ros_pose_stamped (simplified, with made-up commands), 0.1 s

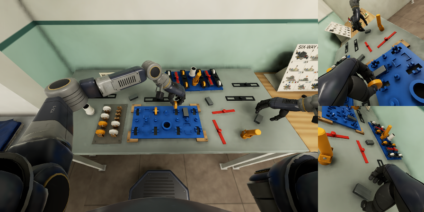R 430 -568 898, 0 1 -100, 67 74 1, 55, tips 15 12 124, 21 82 125, 4 81 125, -12 82 121, -27 84 109. L 479 -91 938, -1 -2 -100, -5 100 -2, 9, tips 15 -35 123, 21 -59 125, 4 -59 125, -13 -53 121, -28 -55 110. Base. Head 0 55. Camera 106 -3 1446, 57 0 -82, 0 -100 0
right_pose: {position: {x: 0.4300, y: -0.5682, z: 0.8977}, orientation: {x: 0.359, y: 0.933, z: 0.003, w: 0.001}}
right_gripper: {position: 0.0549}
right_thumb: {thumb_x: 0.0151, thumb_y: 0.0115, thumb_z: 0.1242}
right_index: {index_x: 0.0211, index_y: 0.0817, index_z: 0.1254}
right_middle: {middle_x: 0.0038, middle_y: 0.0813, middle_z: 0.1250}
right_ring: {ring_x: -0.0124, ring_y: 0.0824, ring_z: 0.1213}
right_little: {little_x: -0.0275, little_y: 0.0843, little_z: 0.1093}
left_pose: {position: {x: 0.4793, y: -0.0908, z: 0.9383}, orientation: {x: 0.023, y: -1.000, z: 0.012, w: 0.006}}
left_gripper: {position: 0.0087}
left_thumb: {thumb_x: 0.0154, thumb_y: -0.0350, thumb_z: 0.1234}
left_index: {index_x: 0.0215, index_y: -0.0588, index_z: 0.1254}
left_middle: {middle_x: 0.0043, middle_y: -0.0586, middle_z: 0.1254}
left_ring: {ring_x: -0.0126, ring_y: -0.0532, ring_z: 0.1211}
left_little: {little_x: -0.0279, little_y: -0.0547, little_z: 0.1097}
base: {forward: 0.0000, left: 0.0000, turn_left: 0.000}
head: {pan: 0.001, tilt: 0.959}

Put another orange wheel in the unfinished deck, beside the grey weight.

right_pose: {position: {x: 0.4298, y: -0.5675, z: 0.8983}, orientation: {x: 0.358, y: 0.934, z: 0.003, w: 0.001}}
right_gripper: {position: 0.0552}
right_thumb: {thumb_x: 0.0153, thumb_y: 0.0111, thumb_z: 0.1240}
right_index: {index_x: 0.0211, index_y: 0.0819, index_z: 0.1253}
right_ring: {ring_x: -0.0123, ring_y: 0.0825, ring_z: 0.1213}
right_little: {little_x: -0.0277, little_y: 0.0840, little_z: 0.1087}
left_pose: {position: {x: 0.4796, y: -0.1052, z: 0.9205}, orientation: {x: -0.012, y: -1.000, z: 0.016, w: 0.002}}
left_gripper: {position: 0.0000}
left_thumb: {thumb_x: 0.0172, thumb_y: -0.0523, thumb_z: 0.1172}
left_index: {index_x: 0.0200, index_y: -0.0468, index_z: 0.1203}
left_middle: {middle_x: 0.0046, middle_y: -0.0510, middle_z: 0.1222}
left_ring: {ring_x: -0.0126, ring_y: -0.0531, ring_z: 0.1211}
left_little: {little_x: -0.0278, little_y: -0.0547, little_z: 0.1097}
base: {forward: -0.0002, left: -0.0002, turn_left: 0.000}
head: {pan: 0.000, tilt: 0.958}
